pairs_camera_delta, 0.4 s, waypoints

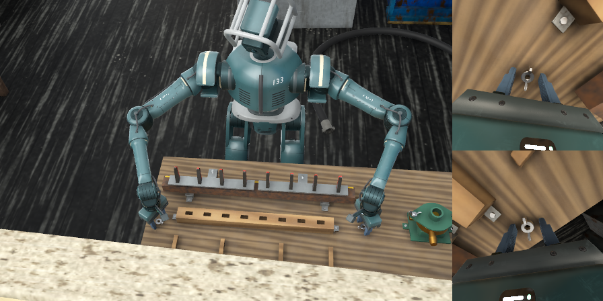R -265 278 1822, 8 63 78, -59 65 -47, 46. L 517 285 1746, 7 62 78, -28 -74 61, 47. Base. Camera 1589, -7 -62 -78

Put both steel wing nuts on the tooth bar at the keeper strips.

R: position x=+0 y=+1 z=+1 rotation rx=+0.0 ry=+0.0 rz=-0.1 grip=-45 | L: position x=+0 y=+0 z=+0 grip=-45
